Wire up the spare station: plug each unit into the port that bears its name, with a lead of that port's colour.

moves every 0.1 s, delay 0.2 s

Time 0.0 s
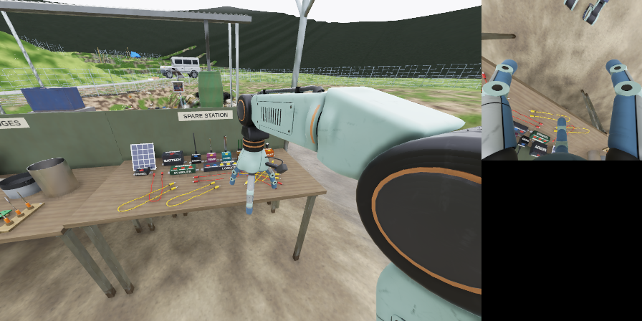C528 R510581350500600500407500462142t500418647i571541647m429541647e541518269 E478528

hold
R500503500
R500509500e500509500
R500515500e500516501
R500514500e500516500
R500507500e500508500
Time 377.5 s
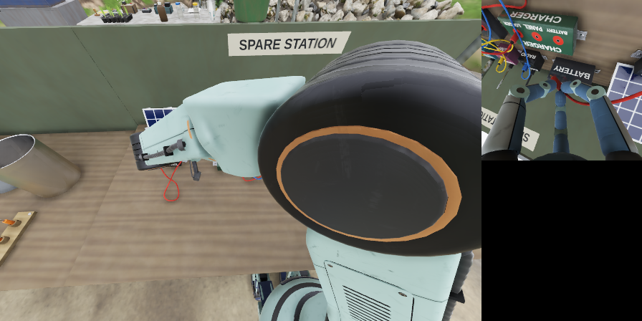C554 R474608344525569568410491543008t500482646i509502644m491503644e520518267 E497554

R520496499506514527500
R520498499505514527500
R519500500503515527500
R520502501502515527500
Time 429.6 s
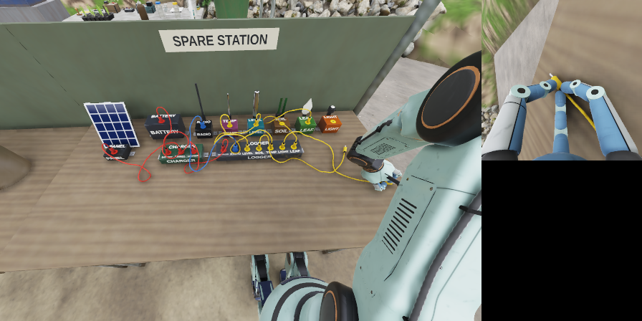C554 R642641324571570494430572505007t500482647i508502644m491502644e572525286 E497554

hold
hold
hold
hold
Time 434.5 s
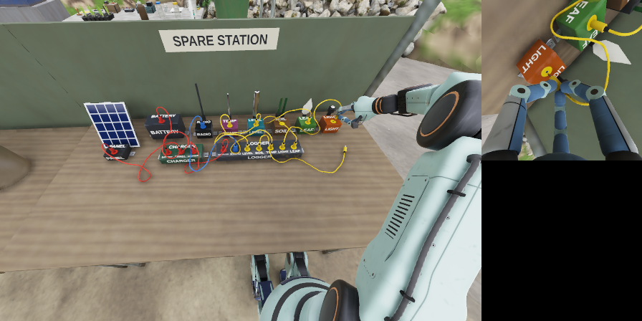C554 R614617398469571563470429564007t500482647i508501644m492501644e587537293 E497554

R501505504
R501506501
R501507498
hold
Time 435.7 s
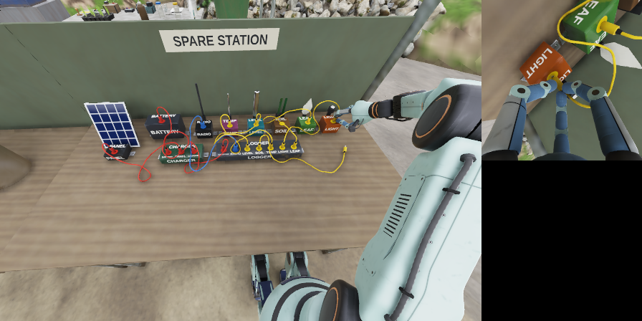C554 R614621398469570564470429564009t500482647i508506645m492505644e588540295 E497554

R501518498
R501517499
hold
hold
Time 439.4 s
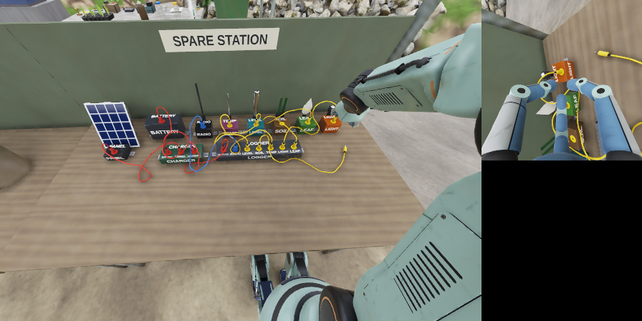C554 R600598371543570556449571451020t500482647i516509647m484509647e557510264 E497554

R480503484
R493502495
hold
hold
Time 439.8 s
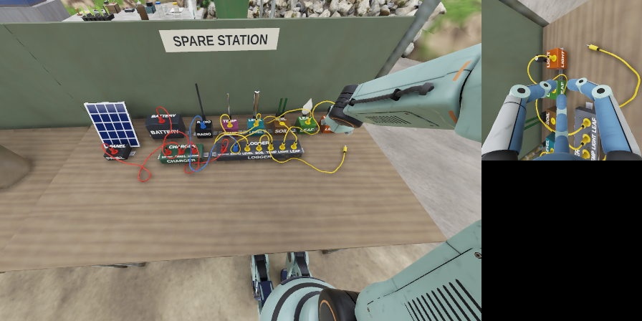C554 R590598362542569559460572443020t500482647i516509647m484509647e554507254 E497554

hold
R500500500500499500500 B500496500
B499489500
B498481500
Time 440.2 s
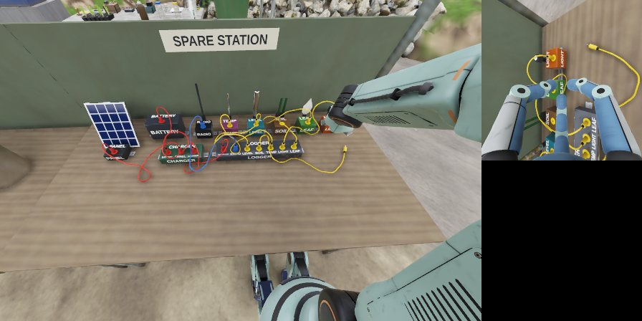C554 R590599362541569559460572443020t500482647i516509647m484509647e554507254 E497554

B497474500
B496469500
B496468500
B497469500
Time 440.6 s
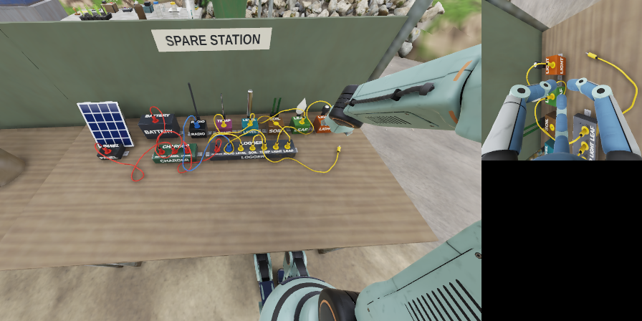C554 R590599362541569559461572443020t500482647i516509647m484509647e553507254 E497554

B497473500
B498479500
B498486500
B499493500
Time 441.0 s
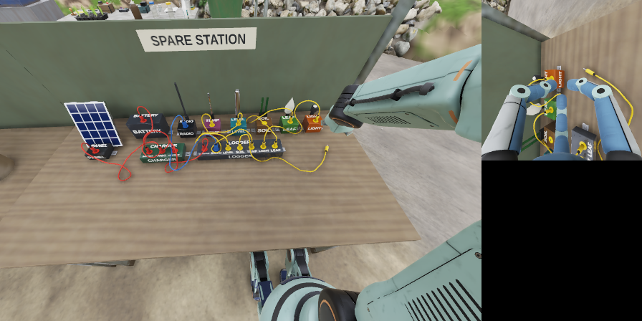C554 R589599362541569559460572443020t500482647i516509647m484509647e552507254 E497554

hold
hold
hold
hold
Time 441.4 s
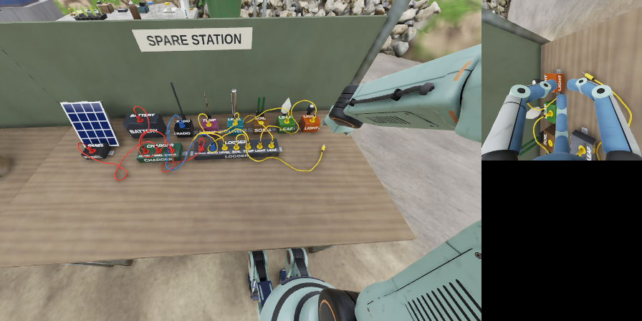C554 R590599362541569559460572443020t500482647i516509647m484509647e554507254 E497554

hold
R500511500501501499500
R501523500503501498500
R500533501
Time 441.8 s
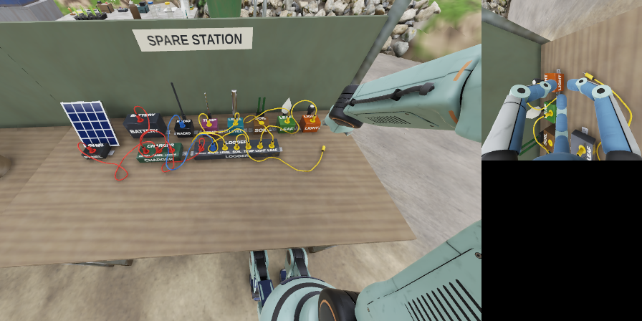C554 R590599362541569559461572443020t500482647i516509647m484509647e554507254 E497554

R500540500
R500547500499500501500
R500549501498500502500
R500542501
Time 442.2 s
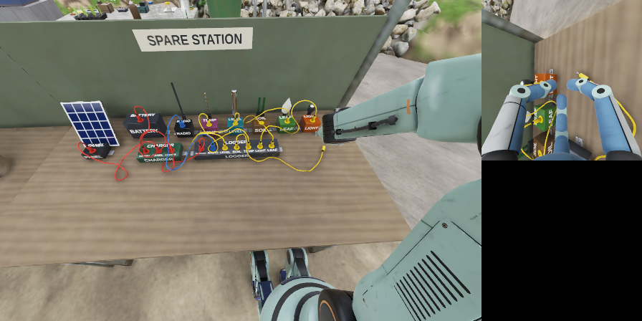C554 R590615362543568560461574445020t500482647i516509647m484509647e555510262 E497554

R500531500
R500518500
R500508500
R500503499
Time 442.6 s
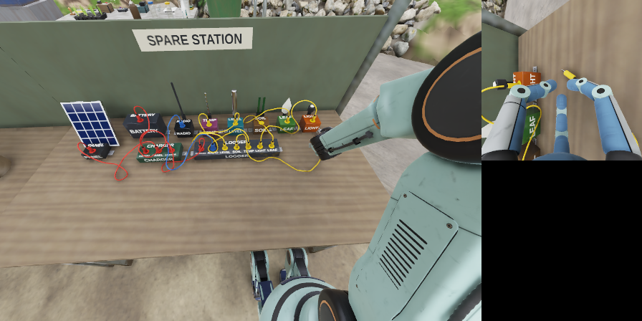C554 R590631362542569559460572443020t500482647i516509647m484509647e557516275 E497554

hold
hold
hold
R506506496500492500500
R511512492500486500500
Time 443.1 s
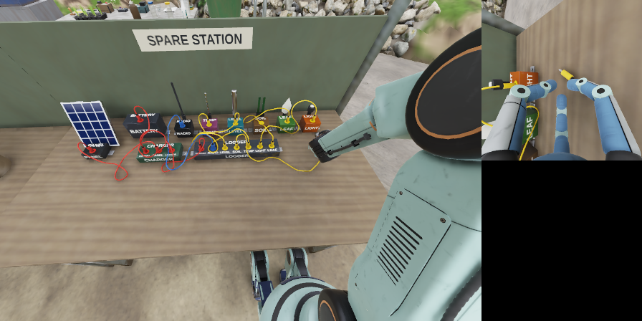C554 R590632362542569559460572443020t500482647i516509647m484509647e557517277 E497554

R511514497500489500500
R508513507
R505512510
R502511506
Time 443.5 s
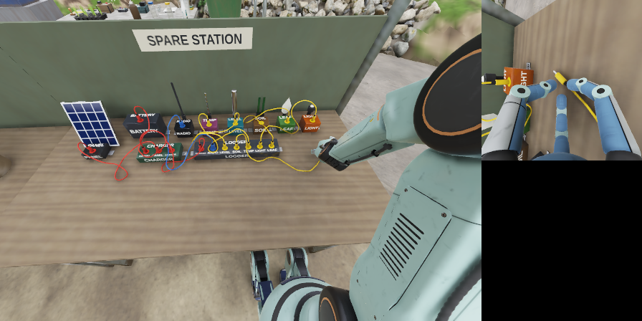C554 R593637360533570564468572438020t500482647i516509647m484509647e560518278 E497554

R501508502
R500505501
hold
Ri500503501m500503501
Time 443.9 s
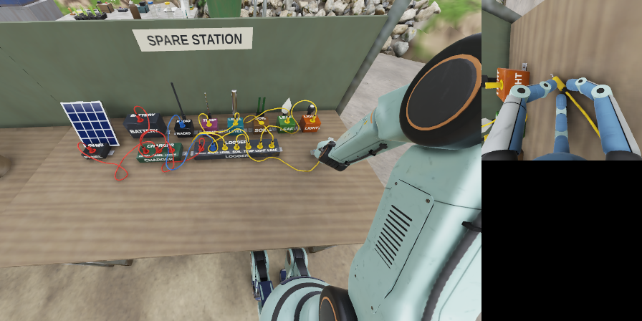C554 R594641363533569564468572438019t500482647i516507646m484508646e562521283 E497554

Ri500504501
Ri500505501m500504501
Ri491498501m508498501
Ri481492491m519492491
Ri483493491m517493491
Ri489497493m511497493
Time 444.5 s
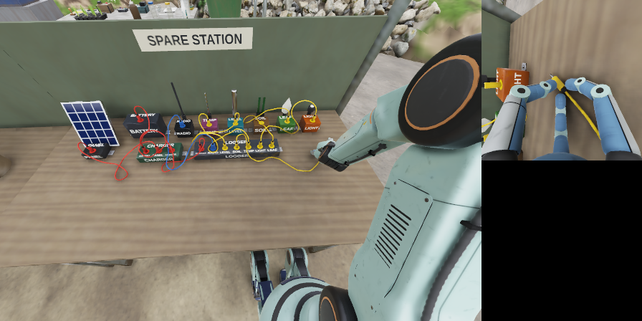C554 R594641363533569564468572438016t500482647i514506646m486506646e562521283 E497554

Ri491501496m510500496
Rm509501496
hold
hold
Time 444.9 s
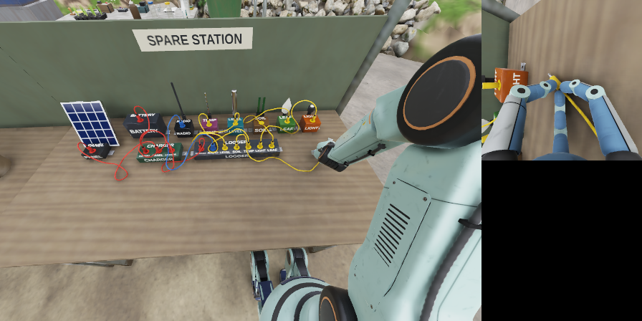C554 R594642363533569564468572438007t500482647i508501644m492501644e562522284 E497554

hold
hold
R499483501
R498465503
R494452504503503501500
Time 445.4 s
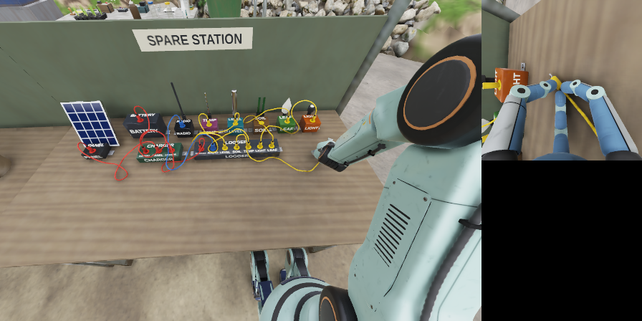C554 R594641363533570564468572438007t500482647i508502644m491503644e562522284 E497554

R490448504507506503500
R485446505511509506500
R482450506513512509500
R479454507513514513500
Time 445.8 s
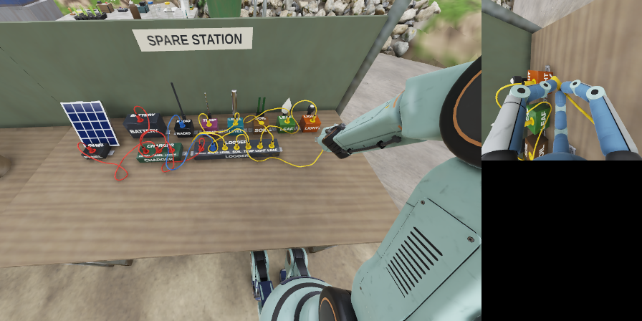C554 R591620365535566567462575446007t500482647i508502644m491503644e558513271 E497554

R476460507512515515500
R474464508511516517500
R473469509510516520500
R474475509508516522500
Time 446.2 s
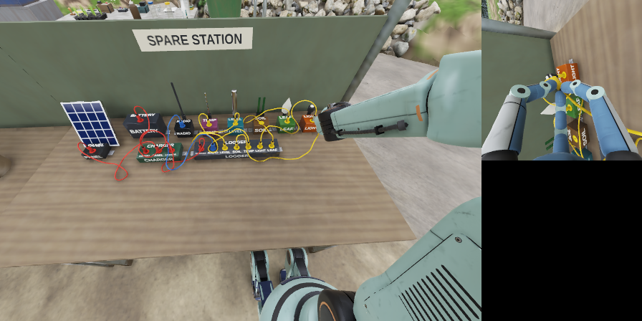C554 R582601369538560571439574471007t500482647i508502644m491503644e554508258 E497554

R474479509506515523500
R473481509504515525500
R473484510503515526500
R474488511502514527500
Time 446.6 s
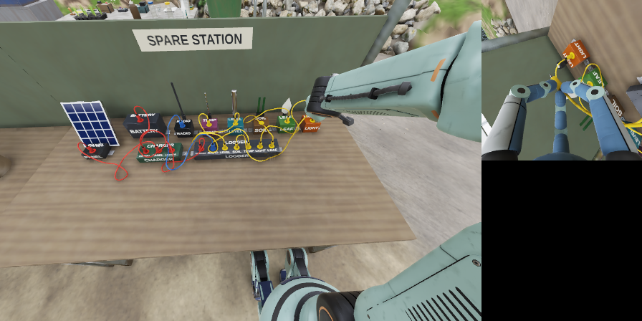C554 R570590373535564569414551496007t500482647i508502644m491503644e553507254 E497554

R475491511501513528500
R476493511500513528500
R476495512499513529500
R476498512498512530500
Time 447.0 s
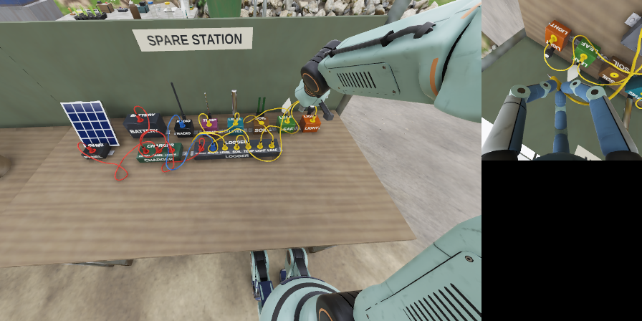C554 R559585377522573564402514517007t500482647i508502644m491503644e553507256 E497554

R477501512498511529500
R477503513497510529500
R478506514497509529500
R477510515496509531500
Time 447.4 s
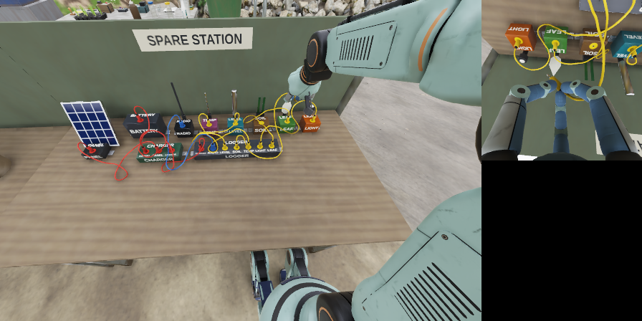C554 R548584382500580560410474535007t500482647i508502644m491503644e552509261 E497554

R478515515495510531500
R479521516495510529500
R480528516494509528500
R482538515495506519500
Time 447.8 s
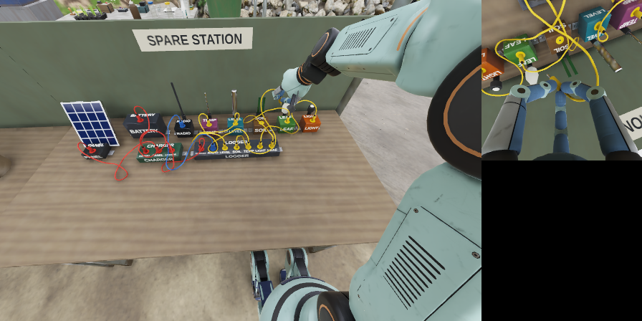C554 R538589389473578556436442550007t500482647i508502644m491503644e553513269 E497554

R484546513497503511500
R488543509499501505500
R493533504
R497519501
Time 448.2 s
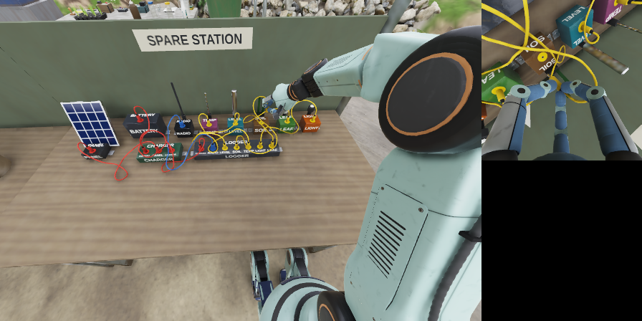C554 R530606395459574554456432559007t500482647i508502644m491503644e554520282 E497554

R499509500
R500503500
hold
hold
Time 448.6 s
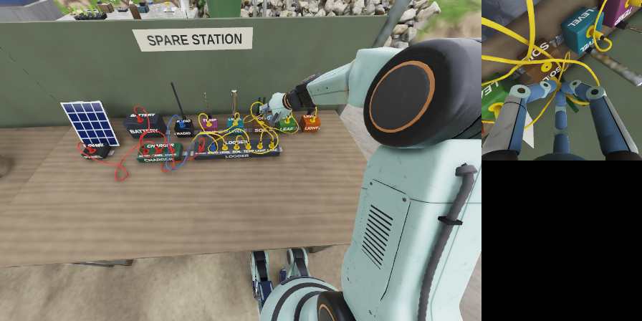C554 R529613395459573554456432558007t500482647i508502644m491503644e554523286 E497554

hold
hold
R498504499501500501500
R497507499502500503500
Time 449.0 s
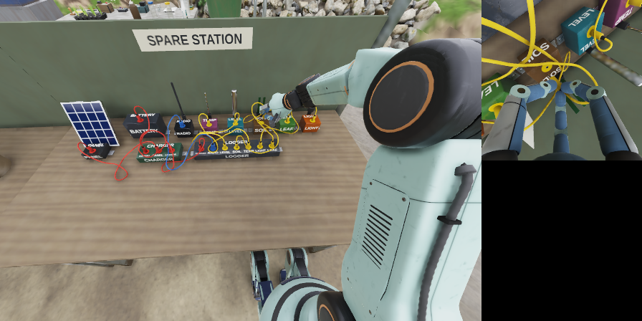C554 R529613395459573554456432558007t500482647i508502644m491503644e554523286 E497554

R498508499502500503500
R499506499502500503500
R498505501
R499505503
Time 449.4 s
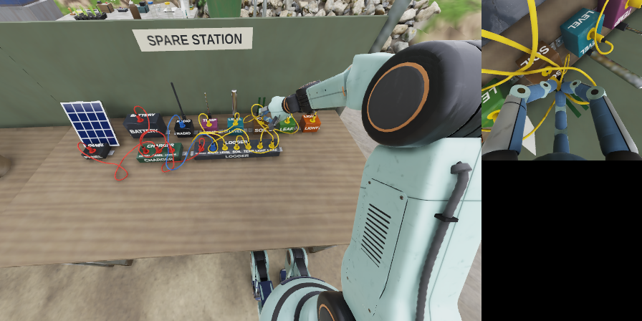C554 R528616395457570556458429557007t500482647i508502644m491503644e554524287 E497554

R499505505
R500505504
R501506501
R502507498
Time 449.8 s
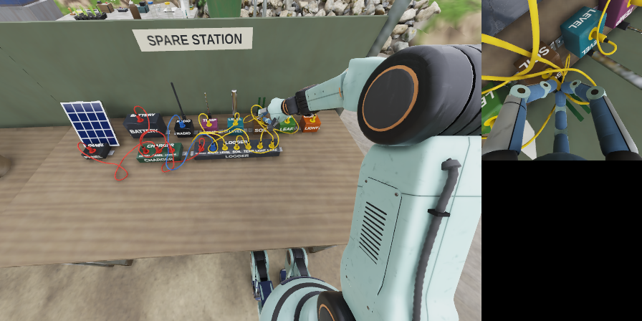C554 R527618396456570557459428556007t500482647i508502644m491503644e554525289 E497554

hold
hold
hold
hold
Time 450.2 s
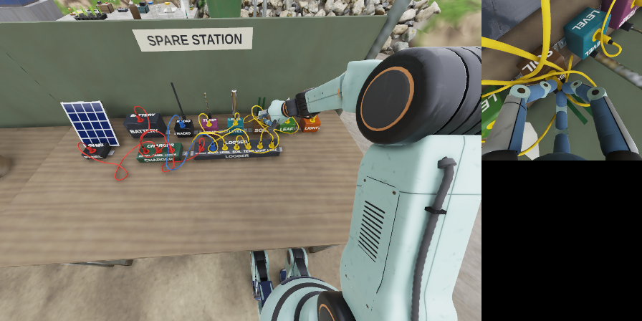C554 R528620396456569557459428556008t500482647i508504644m491504644e554526290 E497554

R500506499
R500510498
R501513498
R502515498i491495495
